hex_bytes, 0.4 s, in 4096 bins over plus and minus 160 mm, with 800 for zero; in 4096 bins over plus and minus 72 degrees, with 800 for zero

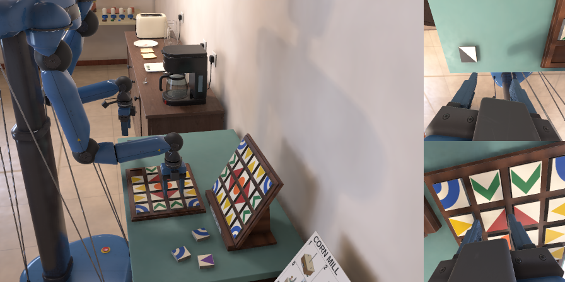R -115 1014 1401, 0 100 0, -97 0 -23, 55. L -363 928 1752, -1 100 0, 3 0 -100, 66. Base. Camera 1059, 2 49 87, 100 -4 0

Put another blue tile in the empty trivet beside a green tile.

A897586F07FE7FB7B74BE8008008008008008004BE800800800
